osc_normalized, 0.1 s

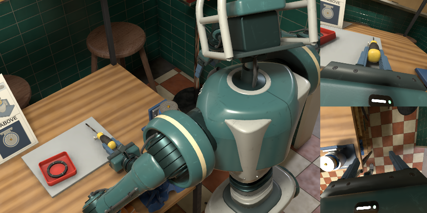R 447 -300 190, 28 3 -96, 8 -100 -1, 86. L 512 142 39, 99 -2 -11, -2 -100 0, 29. Base. Camera -403 612 1172, 57 -45 -69, -66 -75 -5

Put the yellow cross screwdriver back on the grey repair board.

[0.000, 0.000, 0.000, 0.000, 0.000, 0.000, -0.56, 0.000, 0.000, 0.000, 0.000, 0.000, 0.000, 1.00, 0.000, 0.000, 0.000]
